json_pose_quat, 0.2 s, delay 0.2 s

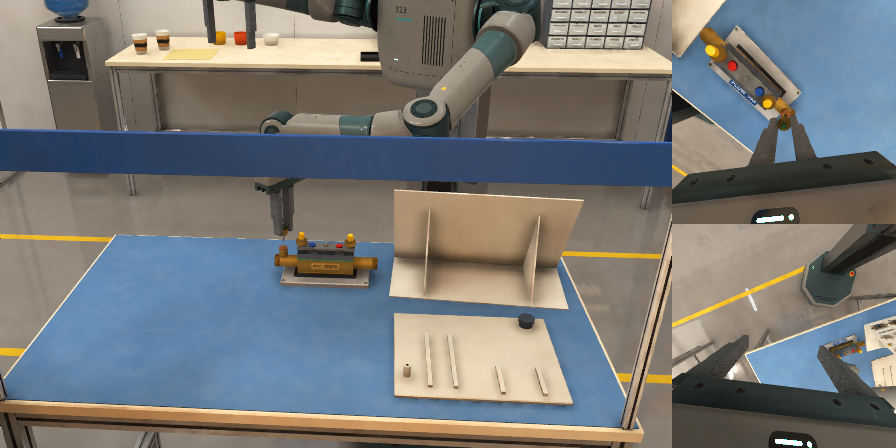R 385 -436 519, 0 0 -100, 0 100 0, 128. L 585 -125 131, 0 0 -100, 99 -13 0, 24. Base. Camera 1743 803 889, -74 -49 -45, -55 83 0
{"right": {"position": [0.385, -0.436, 0.519], "rotation": [0.001, 0.000, -1.000, 0.000], "gripper": 0.128}, "left": {"position": [0.585, -0.125, 0.131], "rotation": [0.002, -0.750, -0.661, 0.000], "gripper": 0.024}, "base": [0.000, 0.000, 0.000]}

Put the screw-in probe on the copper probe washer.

{"right": {"position": [0.384, -0.436, 0.518]}, "left": {"position": [0.586, -0.125, 0.124], "rotation": [0.000, -0.751, -0.661, 0.000], "gripper": 0.018}}
